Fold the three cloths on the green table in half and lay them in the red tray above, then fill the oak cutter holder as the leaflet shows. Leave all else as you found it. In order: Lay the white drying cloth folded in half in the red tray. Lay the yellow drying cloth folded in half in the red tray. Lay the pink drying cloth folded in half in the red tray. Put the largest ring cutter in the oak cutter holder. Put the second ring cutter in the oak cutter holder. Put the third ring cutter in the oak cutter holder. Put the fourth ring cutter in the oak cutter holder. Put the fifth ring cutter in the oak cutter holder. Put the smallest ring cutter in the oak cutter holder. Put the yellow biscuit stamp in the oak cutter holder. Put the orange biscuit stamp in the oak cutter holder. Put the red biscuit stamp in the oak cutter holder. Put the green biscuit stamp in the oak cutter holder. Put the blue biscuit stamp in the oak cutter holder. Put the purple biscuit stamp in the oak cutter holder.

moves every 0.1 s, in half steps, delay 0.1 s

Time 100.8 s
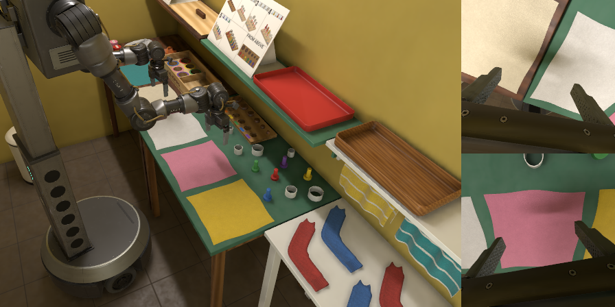C541 R497751568500600500564500423110e426701534 L422754660500600500564500423110e349698633

hold
E490500
E465500
E432500
E403500
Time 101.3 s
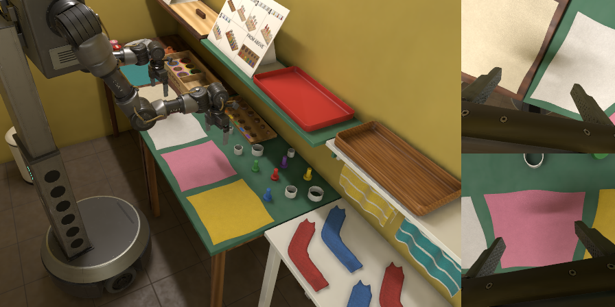C541 R497751568500600500564500423110e426701534 L422754660500600500564500423110e349698633

E389500
E393500
E416500
hold
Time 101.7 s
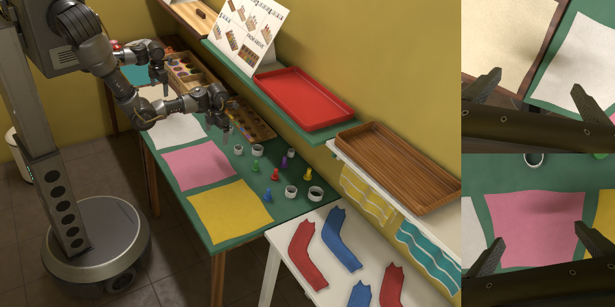C541 R497751568500600500564500423110e426701534 L422754660500600500564500423110e349698633

hold
hold
hold
hold
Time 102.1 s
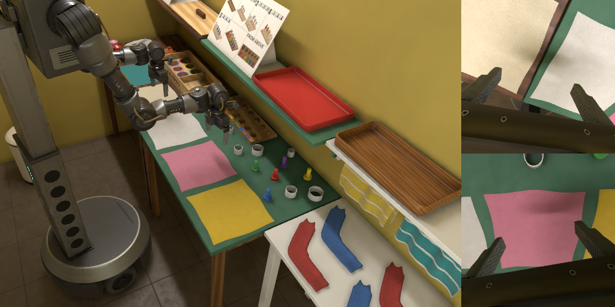C541 R497751568500600500564500423110e426701534 L422754660500600500564500423110e349698633

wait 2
R493502505500494500500 L500502498500508500500
R487504511500488500494 L502504496500516500494
R478508518500482500500 L505508494500524500500
R474510521500476500490 L505508492500530500490
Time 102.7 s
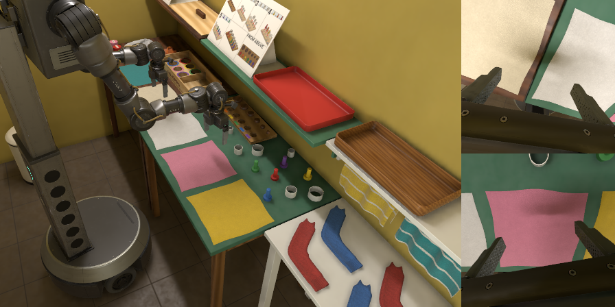C541 R495752569500600500568500427110e426701535 L422754660500600500558500419104e349698633

R471512523500474500500 L505510490500534500500
R471512523500474500496 L505510490500534500496
R471512523500474500500 L505510492500534500500
R471512523500474500496 L505510492500532500496
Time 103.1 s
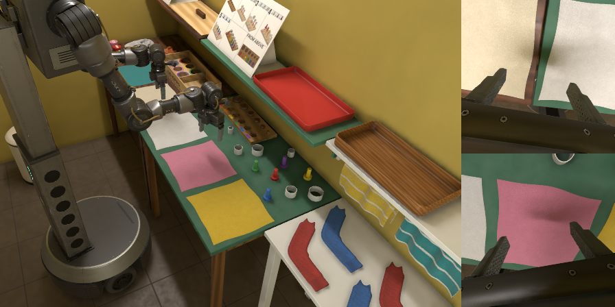C541 R489755574500600500581500442096e421702535 L423757658500600500535500406096e350698633

R471512523500474500500 L505510492500534500500
R469512523500474500495 L505510490500534500495
R469512523500474500500 L505508490500534500500
R471512523500474500496 L505510490500534500496
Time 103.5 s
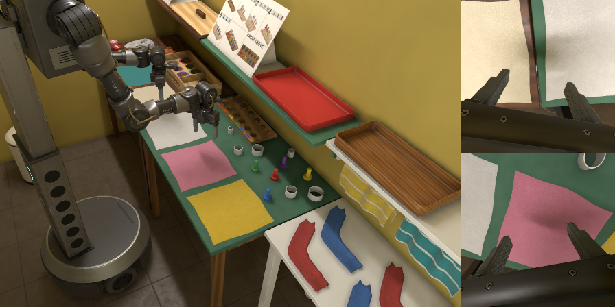C541 R483757579500600500591500458087e418703536 L424759656500600500512500401087e351698634

R471510523500472500500 L507510493500534500500
R471510523502474500496 L507510493498532500496
R471512523502474500500 L505508492498532500500
R471512525500474500496 L505508492500534500496
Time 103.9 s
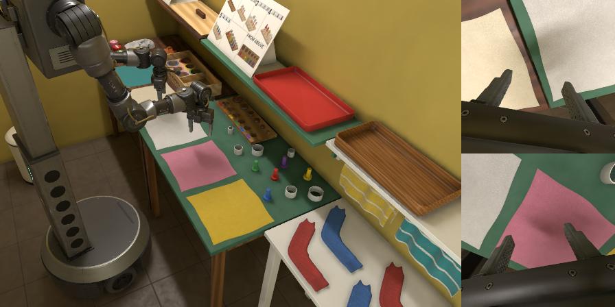C541 R477759584500600500597500475079e416704536 L426761655500600500488500401079e352697634

R471512523500474500500 L505510492500534500500
R471512523500474502496 L505510492500534500496
R471512523500474502500 L505510490500534500500
R473510525500474500496 L505510492500534500496
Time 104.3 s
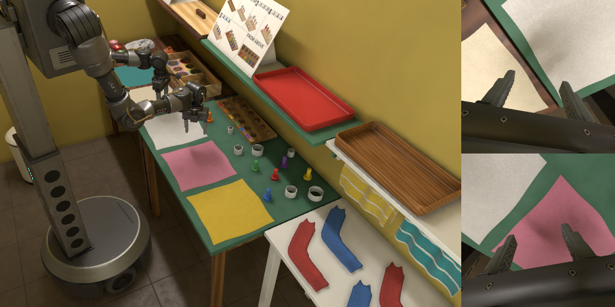C541 R471762589500600500600500494071e414704537 L427763653500600500465500406071e353696636

R471510523500474500500 L507510493500532500500
R471512523500474500496 L505510490500532498496
R471512523500472500500 L505510490500534500500
R471512523500474500496 L505510492500534500496
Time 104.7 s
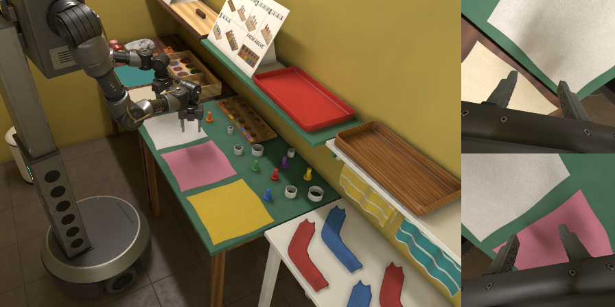C541 R466764593500600500599500510063e413704538 L428765651500600500447500415063e354695637

R471510523500474500500 L507508493500534500500
R471510523500474500496 L505510492498534500496
R471510523502474500500 L505510492498534500500
R471512523502474500497 L505510492500534500497
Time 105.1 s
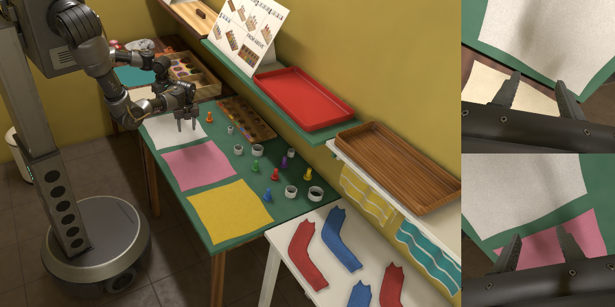C541 R460766598500600500595500531055e412704539 L429767650500600500426500433055e357693640

R474512521500476500500 L505508492500532500500
R476510520500478500500 L505508492500528500500
R482508516500482500500 L505506494500522500500
R487506511500486500500 L502504496500516500500
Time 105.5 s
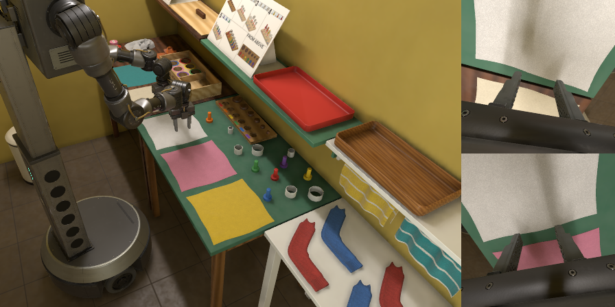C541 R456769602500600500590500544052e412704539 L430769648500600500415500448052e359692641

R493502505
R496500502500498502497 L500500498500502500497
R498498500500500502497 L500500500500500500497
L500500500500500500497
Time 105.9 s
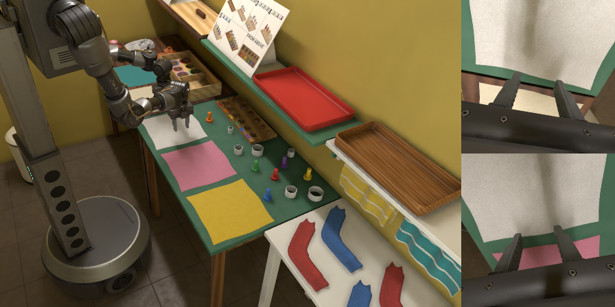C541 R454769603500600500588500548049e413703540 L430769648500600500412500452049e360691642

R500500500
hold
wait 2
R500516498 L500516498
R500532496 L498532498
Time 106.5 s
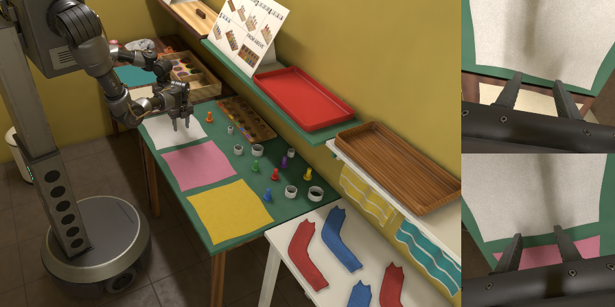C541 R454769603500600500588500548049e413703540 L430769648500600500412500452049e360691642

R501544492 L500544498
R501546492 L500544498
R499544494 L500542498
R498538496 L500538498
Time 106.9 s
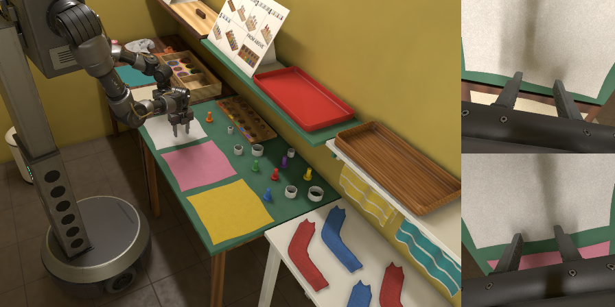C541 R454778602499600499588501548049e415703539 L430778647499600500412499452049e362689642

R500528496 L500528498
R500522496 L498524498
R500516496 L500516500
R500510498 L500510500
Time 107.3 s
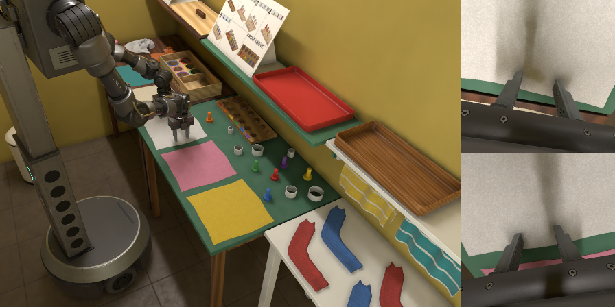C541 R454784601500600500588501548049e417702540 L430784647500600500412500452049e368685641

R500508498 L498508500
R498506500 L498506500
hold
hold
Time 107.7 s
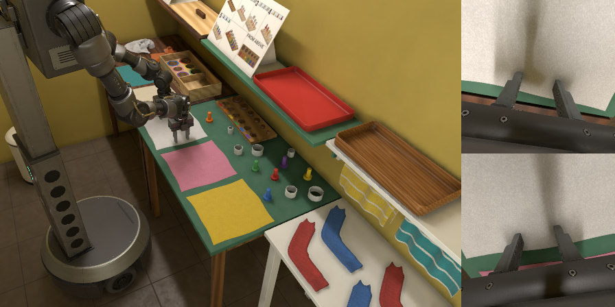C541 R454785601500600500588500548049e418702540 L430785647500600500412500452049e369685640

R498504500500500500491 L498504500500500500490
hold
L498504500500500500490
R500504500
L500504500500500500503
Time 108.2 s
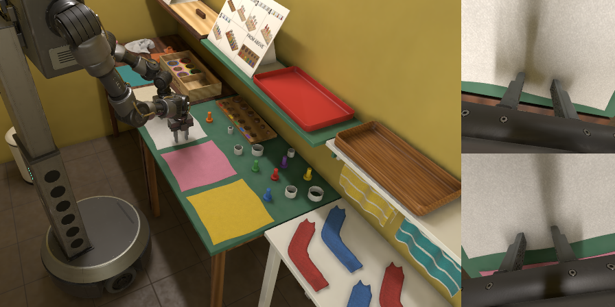C541 R454785601500600500588500548040e418702539 L430785647500600500412500452039e369685640

hold
R500504500500500500492 L498504500498500500490
L498504500498500500490
L500504500500500500490
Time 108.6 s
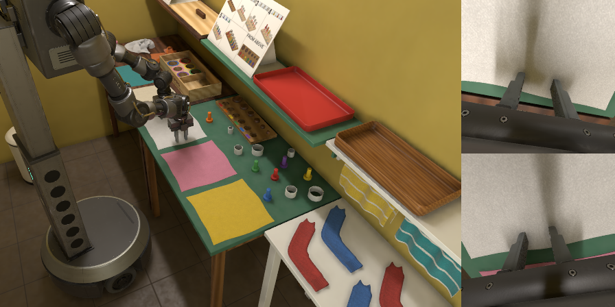C541 R454785601500600500588500548033e418702539 L430785647500600500412500452041e369685640

hold
hold
hold
R500504500500500500491 L498504500498500500493
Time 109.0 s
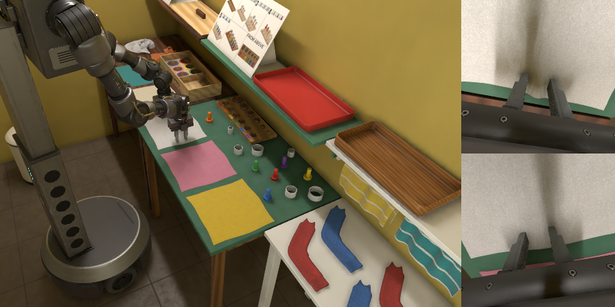C541 R454785601500600500588500548033e418702539 L430785647500600501412500452032e369685640

hold
hold
hold
R502504500502500500492 L498504500500500500490
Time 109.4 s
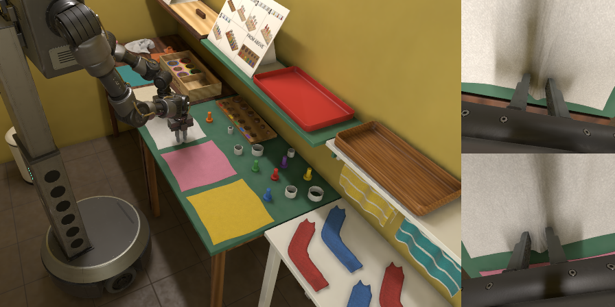C541 R454785601500600500588500548024e418702539 L430785647500600500412500452025e368685640

L498504500500500500490
hold
hold
R500504498500500500492 L498504502500500502492
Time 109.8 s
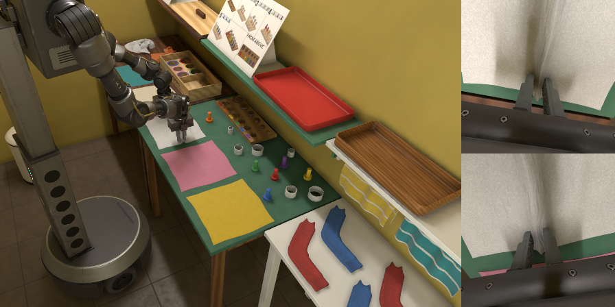C541 R454785601500600500588500548017e418702539 L430785647501600500412501452015e368685640

R500504498500500500492 L498504502500500502492
R500504498498500500495 L498504500500500500495
hold
hold
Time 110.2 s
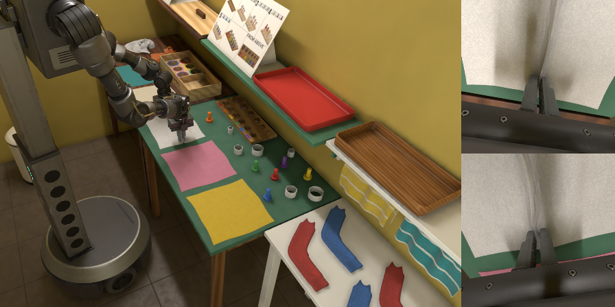C541 R454785601500600500588500548008e418702539 L430785647500600500412500452005e369685640

hold
hold
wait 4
Le519484506
L500504500e529472509
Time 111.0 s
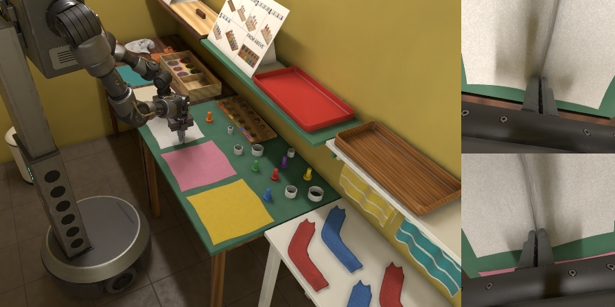C541 R454785601500600500588500548003e418702539 L430785647501600500412501452002e369684641

Le534468506
Le534470500
Le537468494
R500494498 L500494502
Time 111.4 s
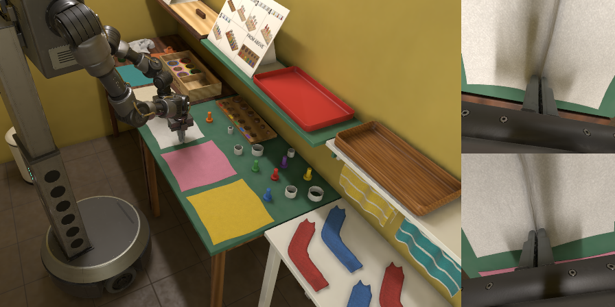C541 R454785601501600500588499548003e418702539 L430785647500600500412500452002e374679642

R500482498 L500480502e498496522
R500462502 L498464500
R498448502 L496448500
R500442500 L494442499
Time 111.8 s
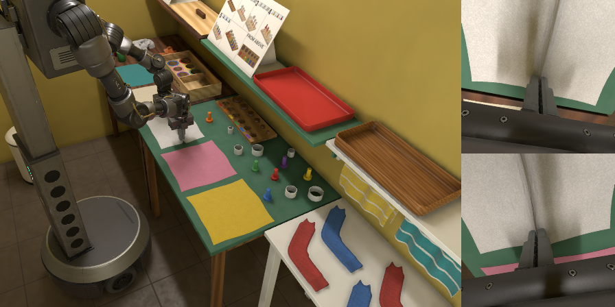C541 R455781601500600500588500548003e416703538 L430781647501600500412501452002e375678645

R500442500 L496440500
R500442500 L498440498
R502442500502500500500 L500442500
R502444498502500498500 L498442500500498498500
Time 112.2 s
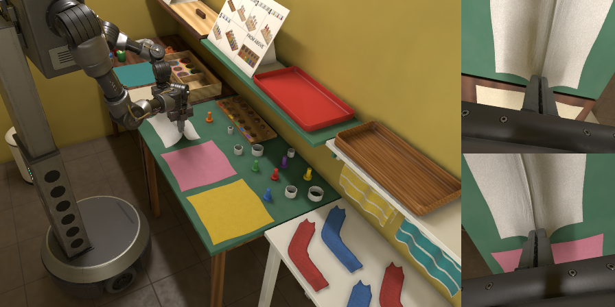C541 R454769601500600500588500548003e412704538 L430770647501600500412501452002e369680653

R498444500502498496500 L496442500502498496500
R498442502503498494500 L494442499503498494500
R500444502503498492500 L496444500505498494500
R500450502503496492500 L502448496505496492500e504474535
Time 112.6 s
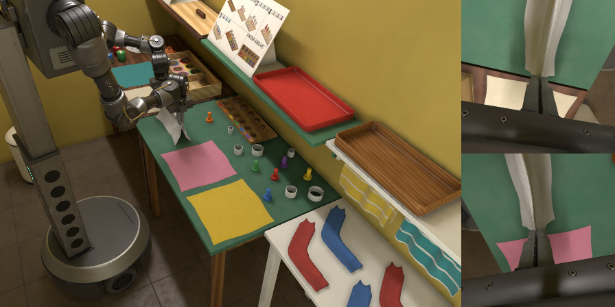C541 R454758601503600502587497549003e407705539 L429758647504600502413504452002e366680657

R500458502503494494500 L494456495505494494500e516448558
R498464502502492496500 L484464496502492498500e513444562
R496462504505490494500 L475464493502490496500e508448557
R493456505505486492500 L471458491503486494500e506446555
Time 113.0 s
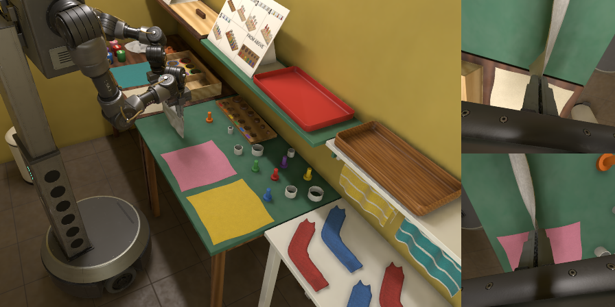C541 R454748601507600505585492552003e404705540 L428748646508600505415509448002e367674666

R493458505505484490500 L467458488505484494500e507446549
R492464503505484492500 L467462488505484494500e508450539
R494472503505488494500 L473472489503488494500e507460527
R496480504502492496500 L481482492502490496500e506470519
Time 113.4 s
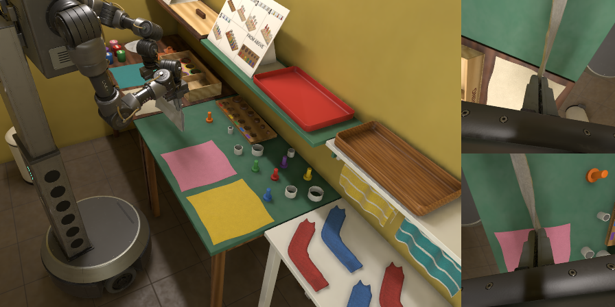C541 R453739602512599510578485561003e400705540 L421739644513599510422516440002e368662677

R498490502502494496500 L488492497e507482509
hold
R500500500500500500500
hold
